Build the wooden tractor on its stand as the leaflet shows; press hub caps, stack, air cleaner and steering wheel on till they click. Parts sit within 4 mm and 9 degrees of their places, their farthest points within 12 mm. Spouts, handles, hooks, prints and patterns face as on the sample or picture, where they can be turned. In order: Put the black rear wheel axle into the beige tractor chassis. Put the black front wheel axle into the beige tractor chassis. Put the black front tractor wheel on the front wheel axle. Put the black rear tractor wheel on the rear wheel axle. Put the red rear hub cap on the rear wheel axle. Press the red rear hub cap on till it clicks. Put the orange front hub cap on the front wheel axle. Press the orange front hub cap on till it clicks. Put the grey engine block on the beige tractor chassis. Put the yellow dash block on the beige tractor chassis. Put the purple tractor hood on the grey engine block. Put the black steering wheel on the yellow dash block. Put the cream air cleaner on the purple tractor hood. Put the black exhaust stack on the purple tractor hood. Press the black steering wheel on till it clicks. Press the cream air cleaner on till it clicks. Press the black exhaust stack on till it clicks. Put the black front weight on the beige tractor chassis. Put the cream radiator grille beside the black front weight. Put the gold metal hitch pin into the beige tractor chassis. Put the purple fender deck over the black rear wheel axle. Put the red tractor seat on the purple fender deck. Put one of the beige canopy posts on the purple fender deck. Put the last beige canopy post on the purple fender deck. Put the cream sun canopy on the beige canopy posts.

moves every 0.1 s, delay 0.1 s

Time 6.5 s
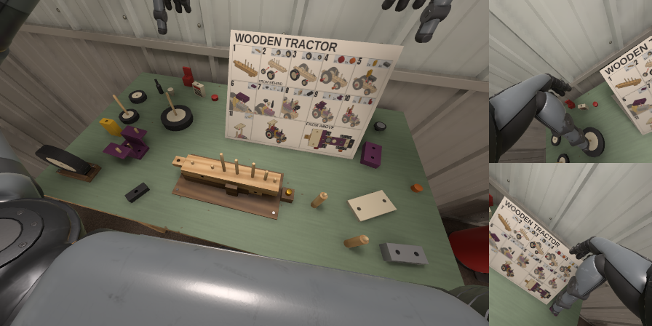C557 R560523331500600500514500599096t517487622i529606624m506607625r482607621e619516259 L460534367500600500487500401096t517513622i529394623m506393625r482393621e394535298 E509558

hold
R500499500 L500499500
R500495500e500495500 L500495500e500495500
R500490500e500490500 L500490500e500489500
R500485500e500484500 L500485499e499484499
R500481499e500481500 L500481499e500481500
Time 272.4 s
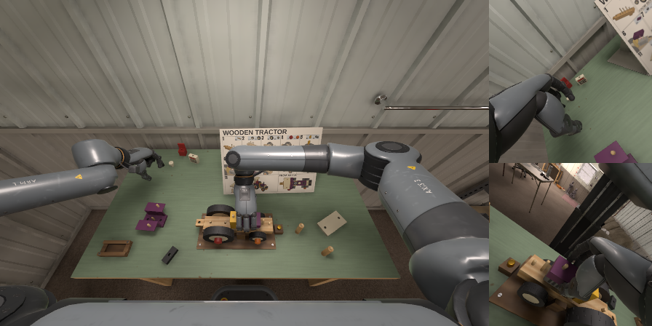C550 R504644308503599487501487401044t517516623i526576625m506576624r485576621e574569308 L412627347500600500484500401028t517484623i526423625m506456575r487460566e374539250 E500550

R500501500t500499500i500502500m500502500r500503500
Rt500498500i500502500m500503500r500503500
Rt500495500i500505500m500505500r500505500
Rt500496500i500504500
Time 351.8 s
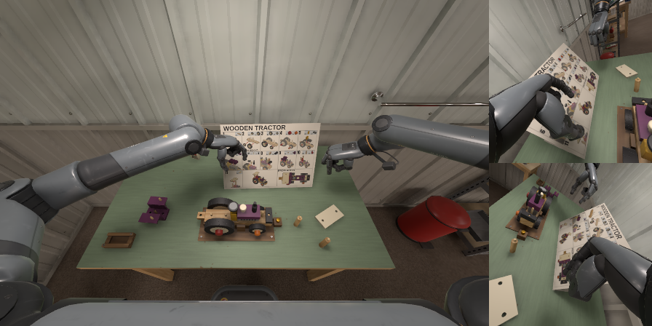C550 R580627349500600500406500533000t524544581i523547624m506544575r487540567e623540267 L487620355525596488429510430041t517493623i527415625m506456575r487460566e392573282 E500550

L480499517497482499500
L479498517497481499500
L479499517498481498500
L479499516498482498500
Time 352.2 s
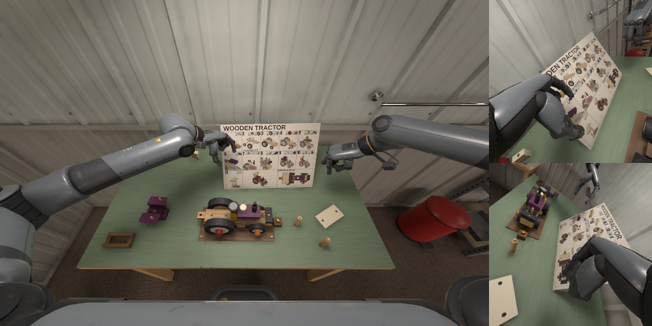C550 R580627349500600500406500533000t524544581i523547624m506544575r487540567e623540267 L479619362529595491448508415041t517493623i527415625m506456575r487460566e391573280 E500550

L479499516498482498500
L480499517499482499500
L480499517499481498500
L480498516498481498500
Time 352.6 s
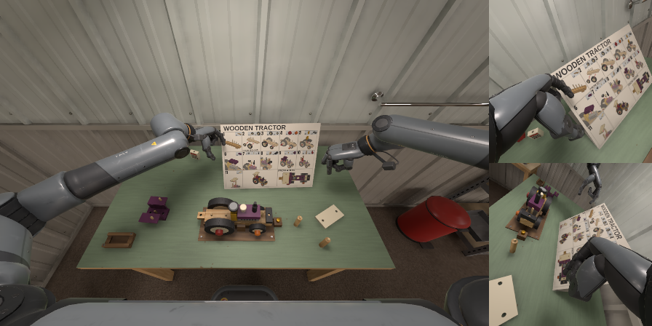C550 R580627349500600500406500533000t524544581i523547624m506544575r487540567e623540267 L469618370534594498476507403041t517493623i527415625m506456575r487460566e390576277 E500550

L480499516498482498500
L480500517499482498500
L481503516499481498500
L482506515499481498500
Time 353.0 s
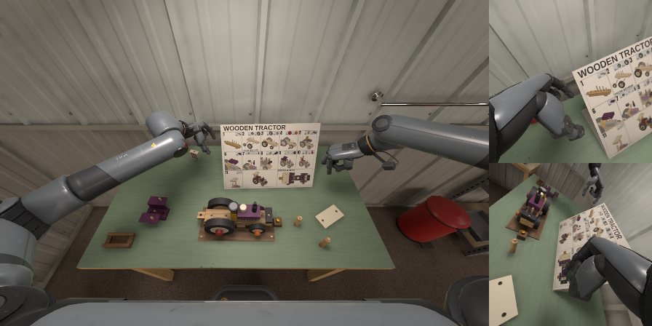C550 R580627349500600500406500533000t524544581i523547624m506544575r487540567e623540267 L462618376537593504500505400041t517493623i527415625m506456575r487460566e390578276 E500550

L483508514499481498500
L484512514499482498500
L484516513500482499500e509511502
L485519513500481499500
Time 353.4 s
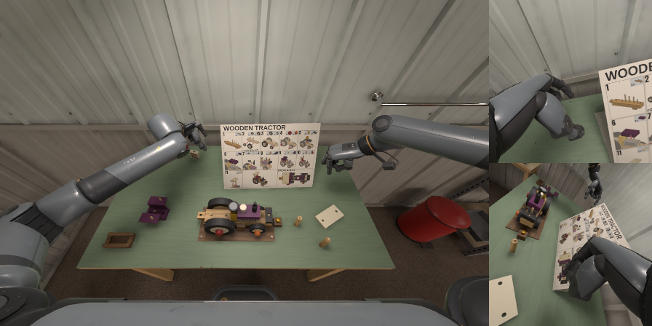C550 R580627349500600500406500533000t524544581i523547624m506544575r487540567e623540267 L454622383537592513528503404041t517493623i527415625m506456575r487460566e394583276 E500550

L486520513499481499500
L487521512499481499500
L487521512500481499500
L487521513500481499500
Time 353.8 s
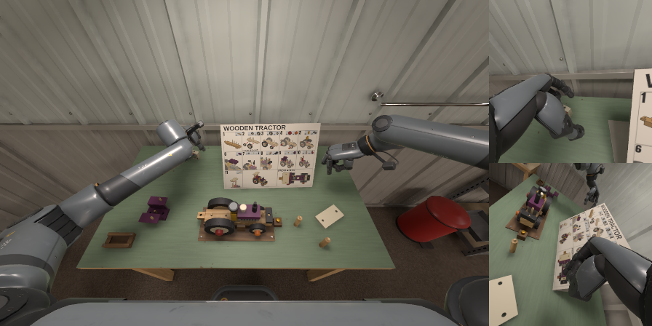C550 R580627349500600500406500533000t524544581i523547624m506544575r487540567e623540267 L447631389533591523556501417041t517493623i527415625m506456575r487460566e401591278 E500550

L487520513499482499500
L487521513500482499500
L486521512500481499500e519506510
L487521512500481498500
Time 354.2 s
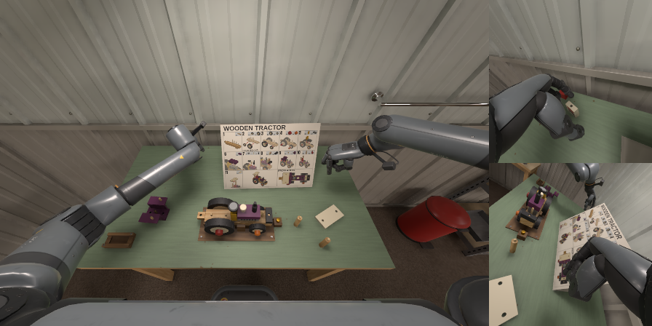C550 R580627349500600500406500533000t524544581i523547624m506544575r487540567e623540267 L441640395527591531577499436041t517493623i527415625m506456575r487460566e409595282 E500550

L487520513500481498500
L487521513500481499500
L487520512500482499500
L489518511501483499500
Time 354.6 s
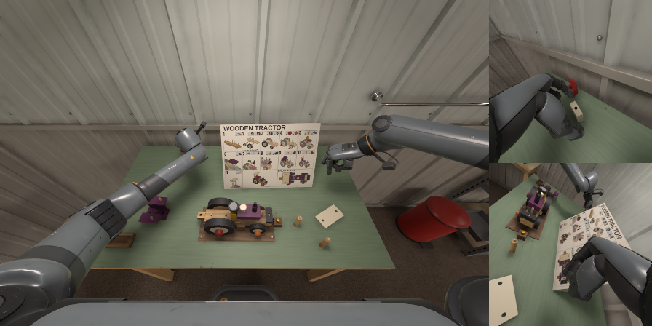C550 R580627349500600500406500533000t524544581i523547624m506544575r487540567e623540267 L435649401520590538591497460041t517493623i527415625m506456575r487460566e420596288 E500550

L490515510501486499500
L493511507500490500500
L495506504500494500500
L498502501500497500500
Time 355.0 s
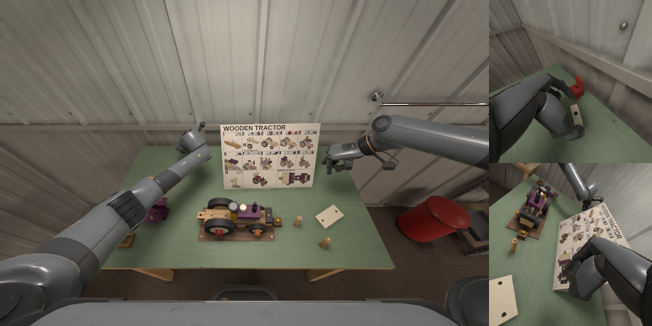C550 R580627349500600500406500533000t524544581i523547624m506544575r487540567e623540267 L431655404514590541597496476041t517493623i527415625m506456575r487460566e427595292 E500550

hold
hold
hold
hold
L500502500
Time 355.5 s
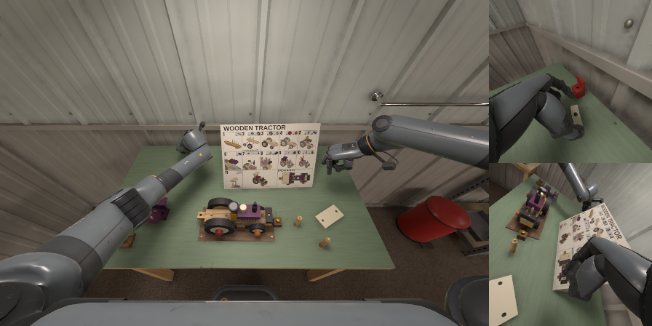C550 R580627349500600500406500533000t524544581i523547624m506544575r487540567e623540267 L430655405513590542598496479041t517493623i527415625m506456575r487460566e429594292 E500550

L500505500
L500508500500499500500
L500511500t500498500i500503500
L501514499500499500500
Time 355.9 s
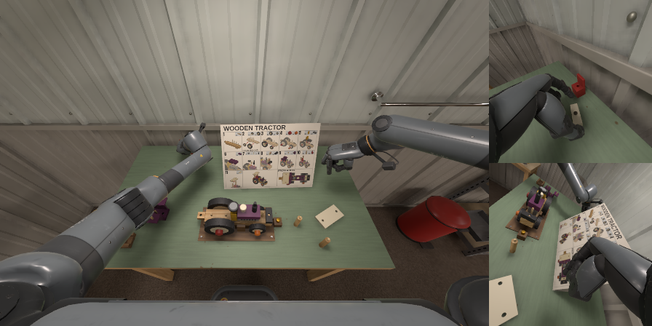C550 R580627349500600500406500533000t524544581i523547624m506544575r487540567e623540267 L430658405513590542598496479041t517493623i527415625m506456575r487460566e430595293 E500550

L501515499t500492500i499509499m500500498r500500499
L500512500t500501500i500501500m500501500r500500501
L500508500t500493500i499506500m500500499r500500499
Lt500501500i500496500m500500501r500500501
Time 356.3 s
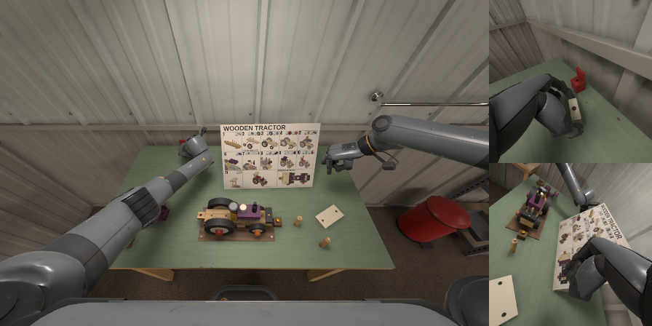C550 R580627349500600500406500533000t524544581i523547624m506544575r487540567e623540267 L430664404512590542598496480034t517489623i526421625m506457574r487460566e435595294 E500550

L500501500
L500500500
Lt500494500i499506500
Lt500489500i499511500
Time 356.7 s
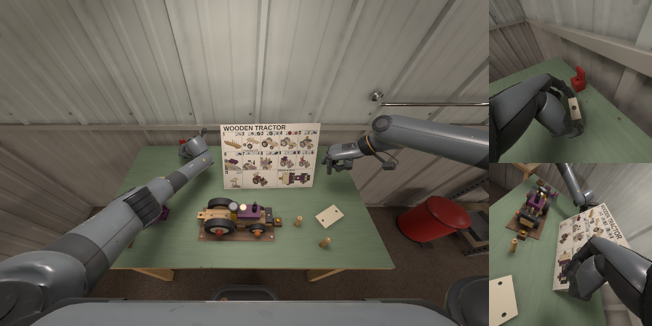C550 R580627349500600500406500533000t524544581i523547624m506544575r487540567e623540267 L430664405512590542598496480035t517489623i527418625m506456575r487460567e435595294 E500550

Lt500495500i499505500m500500499r500500499
Lt501489499i499509499m500500497r500500497
Lt502482497i499517497
Lt502481496i499518496m500500497r500500497
